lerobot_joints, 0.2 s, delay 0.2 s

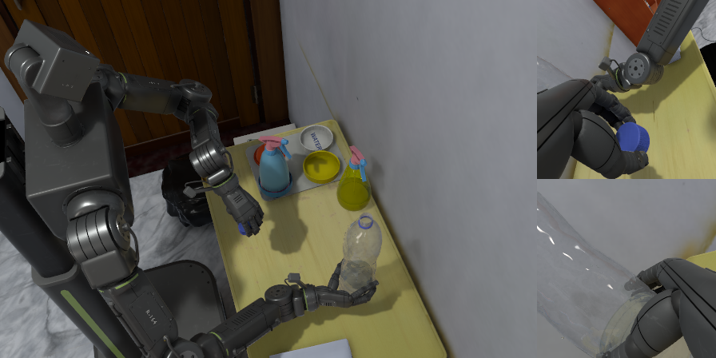R joints 10 40 -39 86 102 37 32, 586 -280 814, 85 52 1, 52 -85 0, 77, tips 12 -9 103, 17 83 106, 3 78 106, -11 78 103, -23 80 90. L joints 49 17 -75 122 35 -75 28, 354 -109 877, 6 -5 -100, -43 90 -7, 27, tips 12 -17 104, 18 -57 105, 4 -57 106, -11 -50 102, -23 -52 92. Torso joints 694. Base. Camera 316 -849 2083, 9 58 -81, 96 -26 -8
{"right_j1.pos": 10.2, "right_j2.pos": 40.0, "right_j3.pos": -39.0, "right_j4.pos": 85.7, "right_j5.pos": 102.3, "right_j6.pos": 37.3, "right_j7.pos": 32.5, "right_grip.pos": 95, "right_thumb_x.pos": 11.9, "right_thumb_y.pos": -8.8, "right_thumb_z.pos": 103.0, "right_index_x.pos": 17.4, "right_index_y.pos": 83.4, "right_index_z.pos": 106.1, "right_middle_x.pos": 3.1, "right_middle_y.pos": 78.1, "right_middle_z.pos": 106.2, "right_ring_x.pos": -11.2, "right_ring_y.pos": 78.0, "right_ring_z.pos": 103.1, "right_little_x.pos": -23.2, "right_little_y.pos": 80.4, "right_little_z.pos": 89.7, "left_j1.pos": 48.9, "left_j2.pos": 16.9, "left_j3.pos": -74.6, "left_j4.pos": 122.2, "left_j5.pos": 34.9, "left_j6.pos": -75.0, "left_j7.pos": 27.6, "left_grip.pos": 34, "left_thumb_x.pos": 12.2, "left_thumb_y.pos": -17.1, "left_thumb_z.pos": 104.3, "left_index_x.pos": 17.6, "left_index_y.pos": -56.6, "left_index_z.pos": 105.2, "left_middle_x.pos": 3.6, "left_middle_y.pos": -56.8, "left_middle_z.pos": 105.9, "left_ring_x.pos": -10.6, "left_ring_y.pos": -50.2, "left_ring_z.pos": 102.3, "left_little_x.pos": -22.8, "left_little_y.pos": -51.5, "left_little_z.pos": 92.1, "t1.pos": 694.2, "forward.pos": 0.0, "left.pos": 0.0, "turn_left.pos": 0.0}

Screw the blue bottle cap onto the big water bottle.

{"right_j1.pos": 4.9, "right_j2.pos": 34.5, "right_j3.pos": -41.4, "right_j4.pos": 95.3, "right_j5.pos": 104.7, "right_j6.pos": 47.9, "right_j7.pos": 19.6, "right_grip.pos": 77, "right_thumb_x.pos": 11.9, "right_thumb_y.pos": 0.2, "right_thumb_z.pos": 104.0, "right_index_x.pos": 17.0, "right_index_y.pos": 73.0, "right_index_z.pos": 107.4, "right_middle_x.pos": 3.8, "right_middle_y.pos": 71.7, "right_middle_z.pos": 105.9, "right_ring_x.pos": -10.6, "right_ring_y.pos": 73.1, "right_ring_z.pos": 103.6, "right_little_x.pos": -23.2, "right_little_y.pos": 77.4, "right_little_z.pos": 90.6, "left_j1.pos": 74.6, "left_j2.pos": 18.9, "left_j3.pos": -80.6, "left_j4.pos": 130.9, "left_j5.pos": 44.5, "left_j6.pos": -81.4, "left_j7.pos": 58.2, "left_grip.pos": 15, "left_thumb_x.pos": 13.2, "left_thumb_y.pos": -37.9, "left_thumb_z.pos": 98.5, "left_index_x.pos": 16.9, "left_index_y.pos": -43.3, "left_index_z.pos": 101.3, "left_middle_x.pos": 4.1, "left_middle_y.pos": -48.5, "left_middle_z.pos": 103.1, "left_ring_x.pos": -10.6, "left_ring_y.pos": -50.2, "left_ring_z.pos": 102.3, "left_little_x.pos": -22.9, "left_little_y.pos": -51.5, "left_little_z.pos": 92.2, "t1.pos": 693.9, "forward.pos": 0.0, "left.pos": 0.0, "turn_left.pos": 0.0}
